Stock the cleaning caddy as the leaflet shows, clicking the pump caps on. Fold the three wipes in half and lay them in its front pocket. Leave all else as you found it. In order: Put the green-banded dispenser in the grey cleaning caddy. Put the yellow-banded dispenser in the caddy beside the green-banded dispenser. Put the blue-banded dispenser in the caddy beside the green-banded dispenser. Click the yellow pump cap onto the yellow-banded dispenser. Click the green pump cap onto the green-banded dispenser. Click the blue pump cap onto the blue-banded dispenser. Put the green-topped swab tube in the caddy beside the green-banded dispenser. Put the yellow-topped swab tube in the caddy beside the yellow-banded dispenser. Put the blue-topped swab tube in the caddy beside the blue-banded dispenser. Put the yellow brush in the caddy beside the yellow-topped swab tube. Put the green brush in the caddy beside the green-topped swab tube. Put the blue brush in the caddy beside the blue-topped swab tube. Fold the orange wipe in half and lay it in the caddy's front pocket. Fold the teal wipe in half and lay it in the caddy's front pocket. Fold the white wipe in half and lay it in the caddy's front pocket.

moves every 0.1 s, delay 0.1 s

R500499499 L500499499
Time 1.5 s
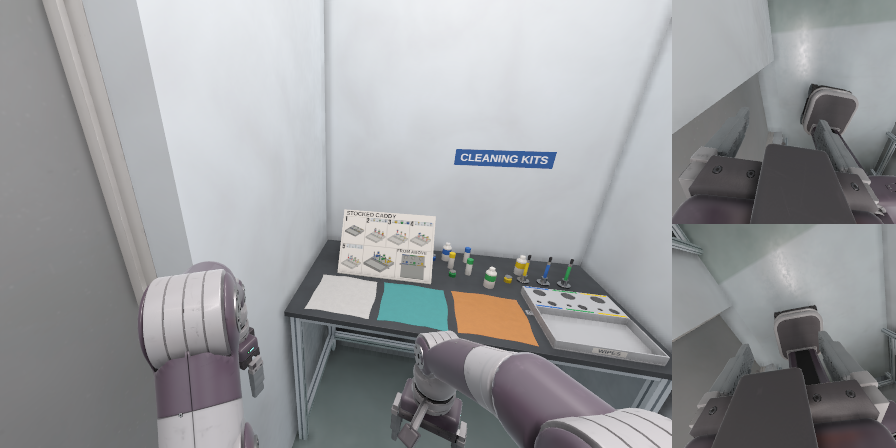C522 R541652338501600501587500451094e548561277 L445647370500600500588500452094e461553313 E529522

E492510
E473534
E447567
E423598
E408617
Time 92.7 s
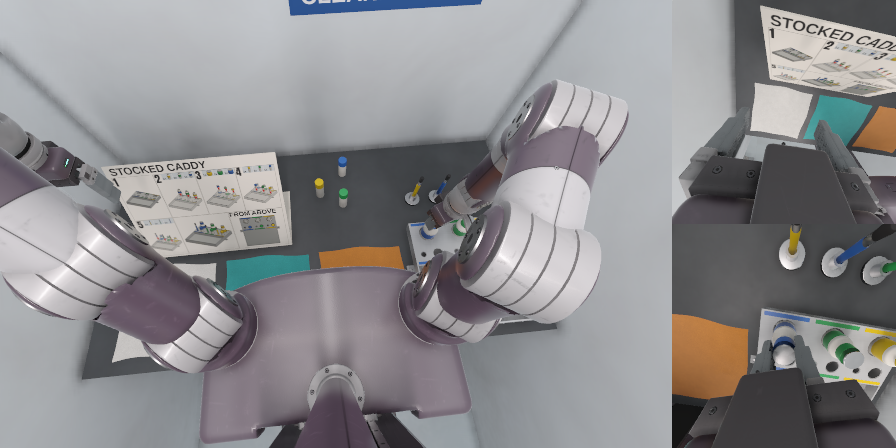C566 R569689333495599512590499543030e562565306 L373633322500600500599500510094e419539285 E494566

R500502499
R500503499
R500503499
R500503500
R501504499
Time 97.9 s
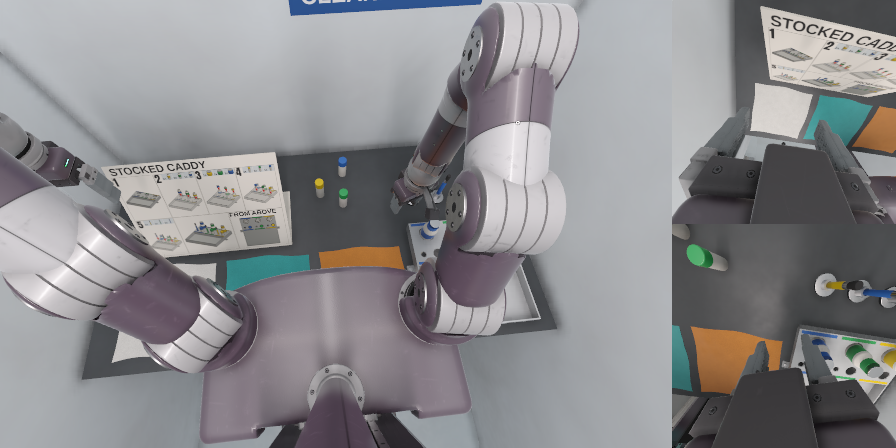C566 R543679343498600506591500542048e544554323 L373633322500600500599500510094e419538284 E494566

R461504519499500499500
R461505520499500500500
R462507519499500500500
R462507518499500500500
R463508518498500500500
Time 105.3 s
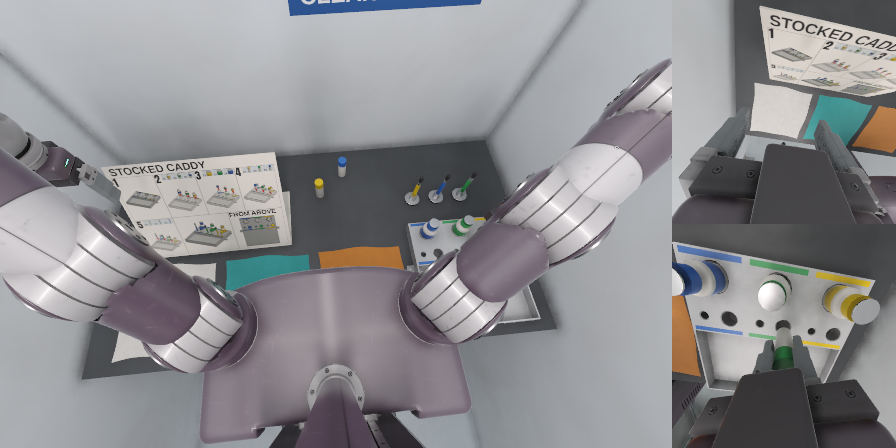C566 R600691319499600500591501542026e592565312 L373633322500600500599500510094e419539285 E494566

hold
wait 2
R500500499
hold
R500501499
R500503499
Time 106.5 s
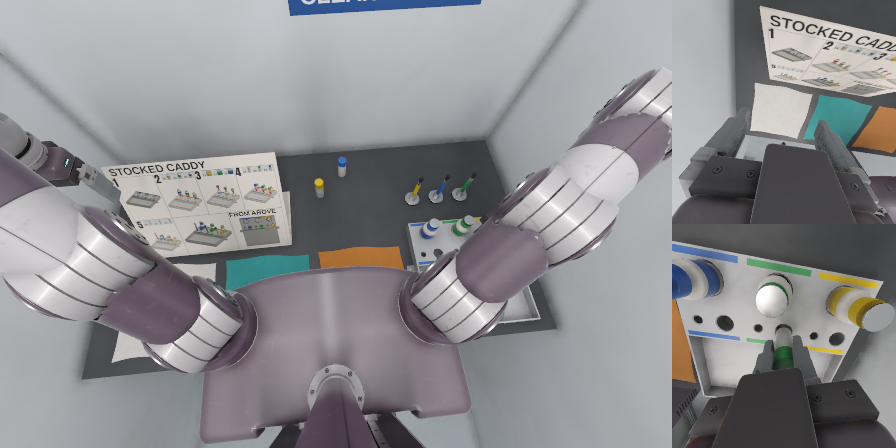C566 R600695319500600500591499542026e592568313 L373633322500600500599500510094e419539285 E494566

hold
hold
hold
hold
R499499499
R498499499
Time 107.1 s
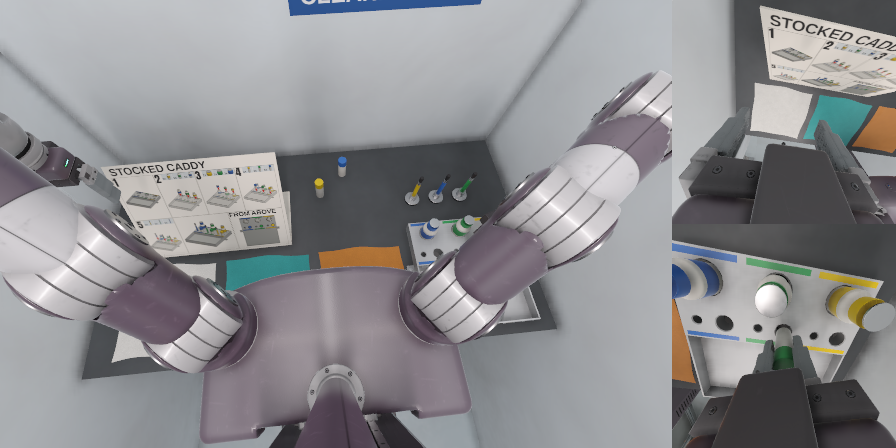C566 R600695319501600500591499542026e591569312 L373633322500600500599500510094e419539285 E494566

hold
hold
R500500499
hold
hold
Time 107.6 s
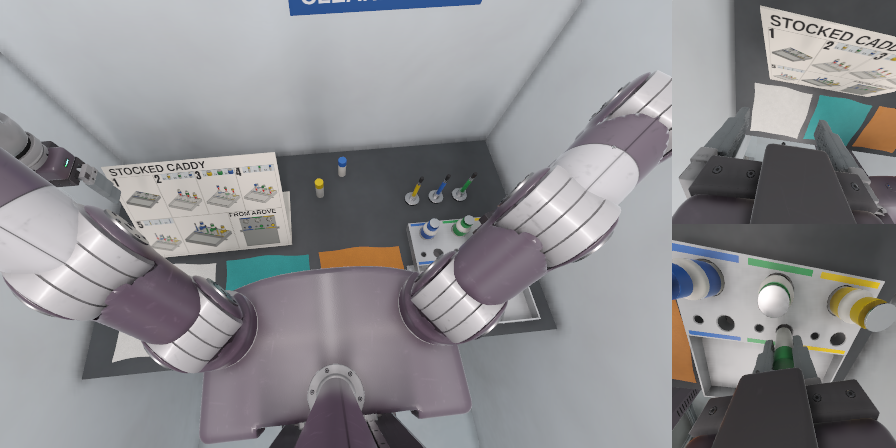C566 R599695319501600500591499542026e591569312 L373633322500600500599500510094e419539285 E494566

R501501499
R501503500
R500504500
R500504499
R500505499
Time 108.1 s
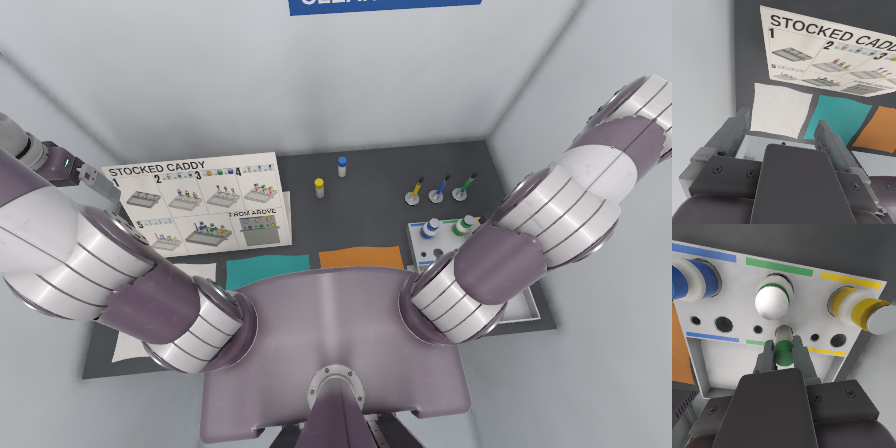C566 R600697320501600500591499542025e591570313 L373633322500600500599500510094e419539285 E494566

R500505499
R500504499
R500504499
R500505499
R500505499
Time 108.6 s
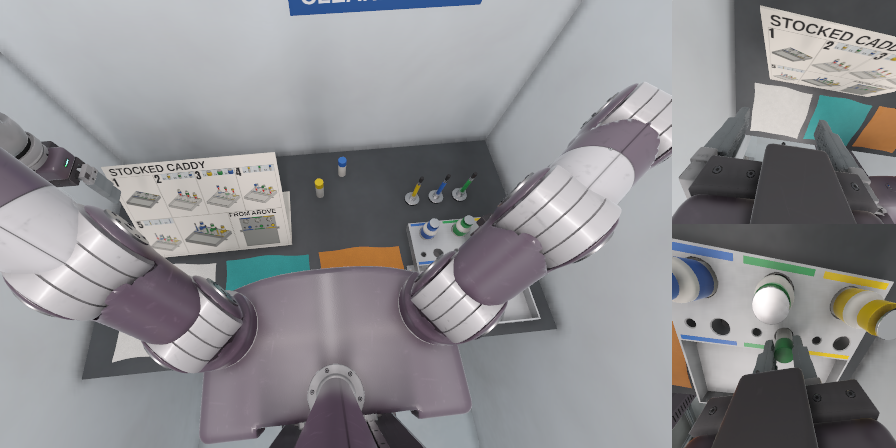C566 R600699320501600500591499542026e591573313 L373633322500600500599500510094e419539285 E494566

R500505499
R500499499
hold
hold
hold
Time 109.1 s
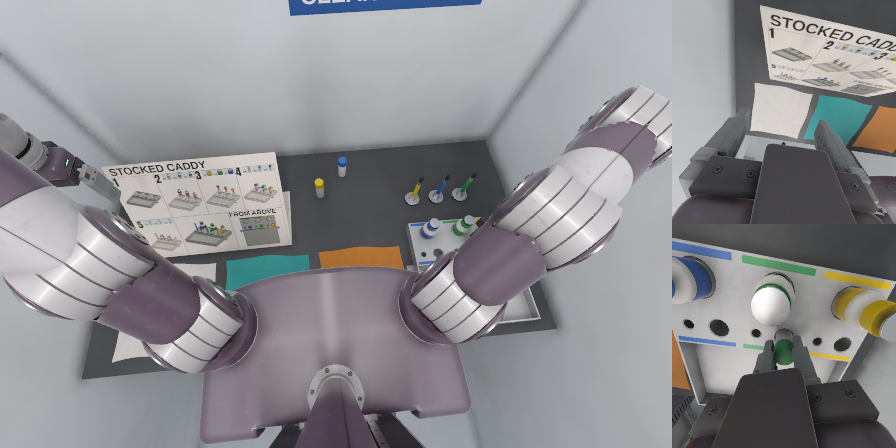C566 R600700319501600500591499542026e591574312 L373633322500600500599500510094e419539285 E494566

hold
hold
R500500500500500500518
hold
hold
hold
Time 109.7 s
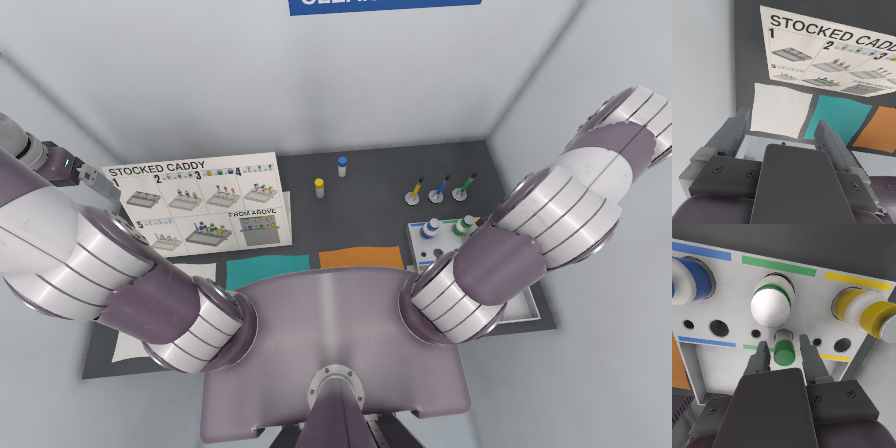C566 R600700320501600500591499542044e591574313 L373633322500600500599500510094e419539285 E494566

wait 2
R500492499
R500483499
R500473499e498475497 Le500500500
R499466499e493469493
R496463500e486467490 Le499500500
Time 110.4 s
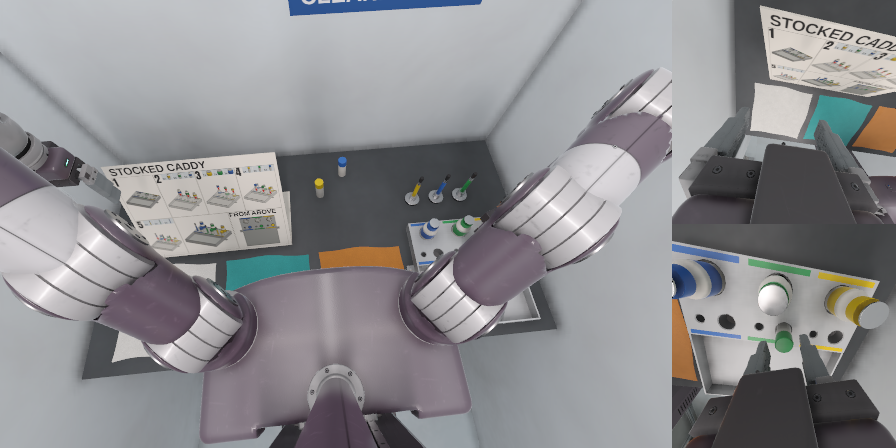C566 R600693320501600500591499542044e590567312 L373633322500600500599500510094e419539285 E494566

R491463502
R478474508
R466487514
R459495518
R457497519
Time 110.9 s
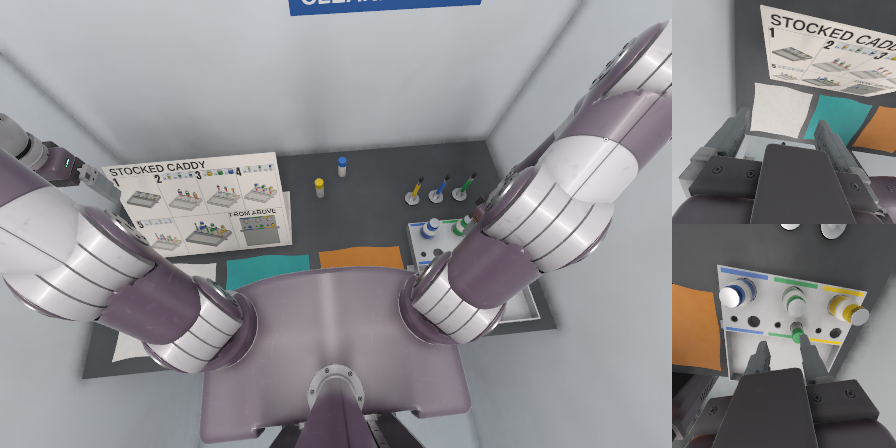C566 R589678325502600500591499542044e578553310 L373633322500600500599500510094e419539285 E494566

R456497518
R456497517
R456497517
R456498518
R456501519
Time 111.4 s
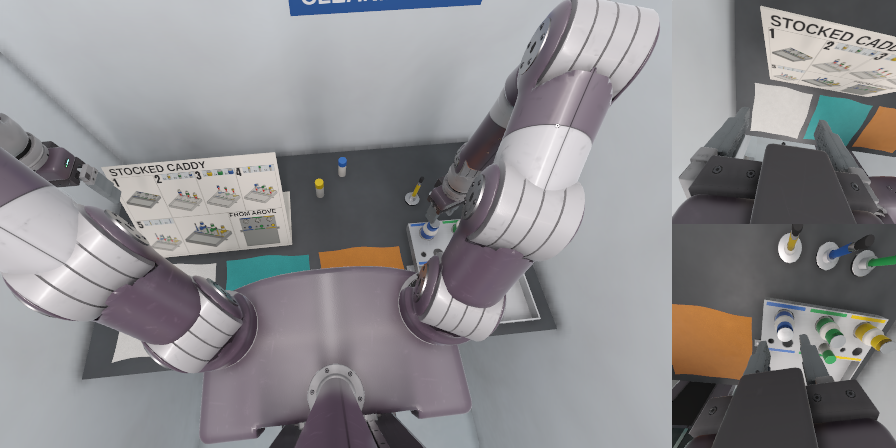C566 R565677335502600500591499542044e560552318 L373633322500600500599500510094e419539285 E494566

R456503519
R456504519
R457505519
R457505519
R457504519
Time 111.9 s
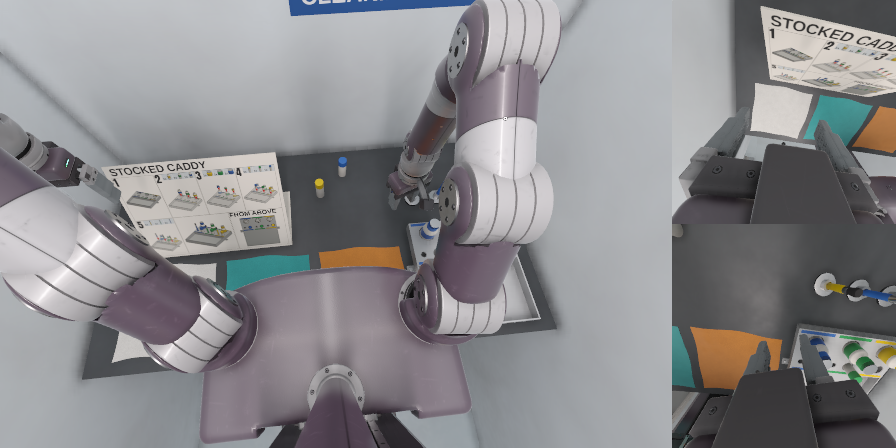C566 R542679346502600500591499542044e543554324 L373633322500600500599500510094e419539284 E494566

R456504520
R456504520
R457504519
R457504519
R457505519
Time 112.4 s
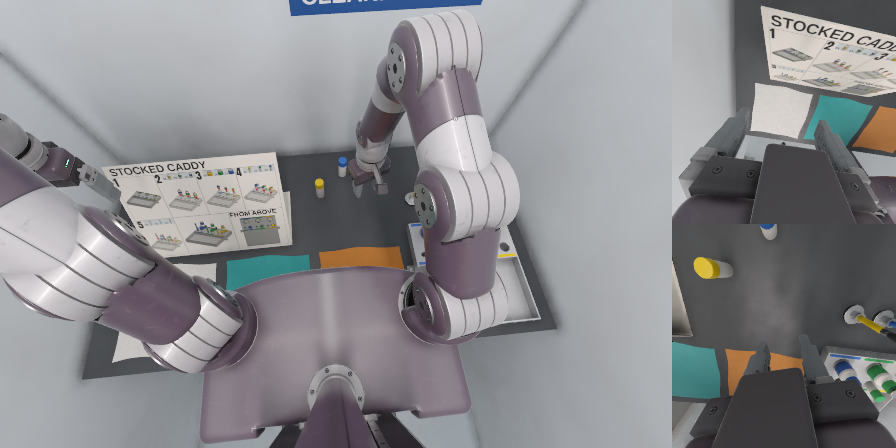C566 R518681357502600500591499542044e527560327 L373633322500600500599500510094e419539284 E494566

R457505520
R457505520
R459506519501500502500
R464510516
R470514513
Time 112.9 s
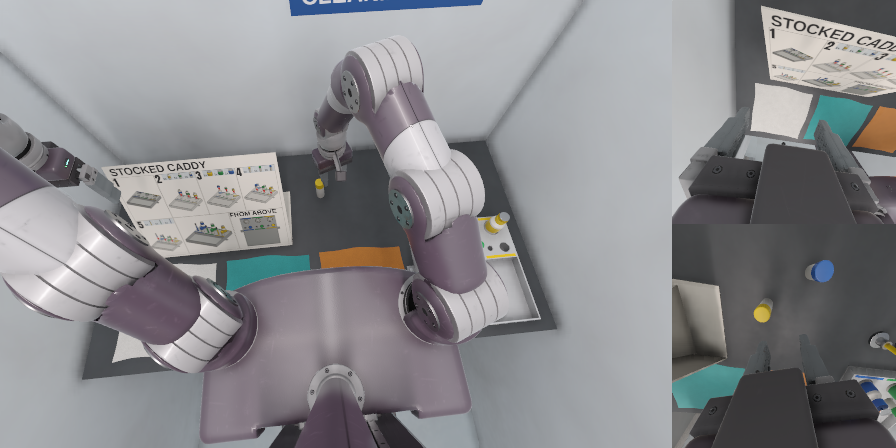C566 R496685368501600500591499542044e514569330 L374633322500600500599500510094e420538284 E494566

R478514509
R485510507
R492505503
R498502500
hold
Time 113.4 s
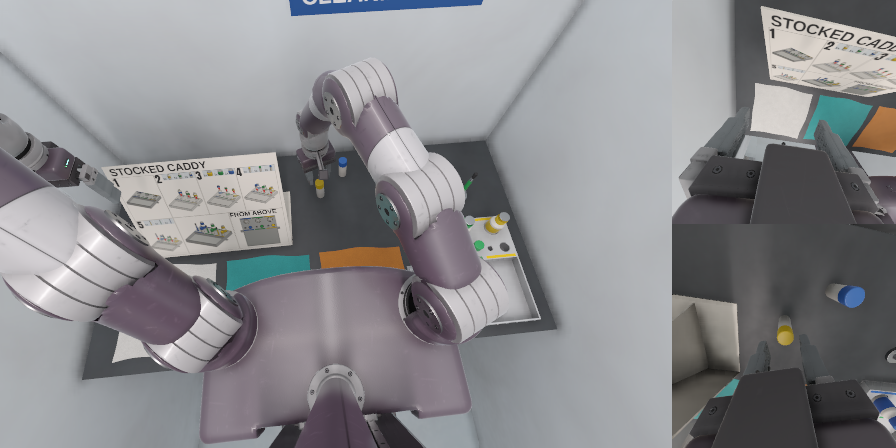C566 R487690372500600500591500542044e508579333 L374633322500600500599500510094e420538284 E494566

hold
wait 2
R502499499
hold
R502499500
hold
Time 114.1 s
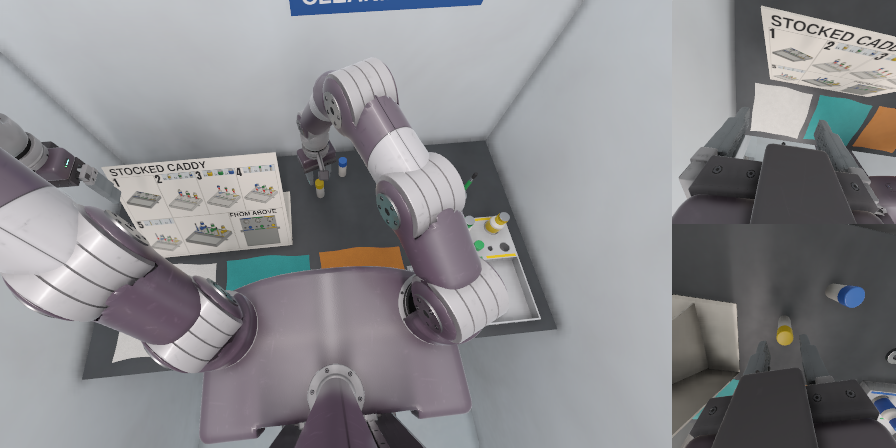C566 R487690372500600500591500542044e508579333 L374633322500600500599500510094e420538284 E494566

hold
hold
R501502499
R501507499
R501512499
R501515498
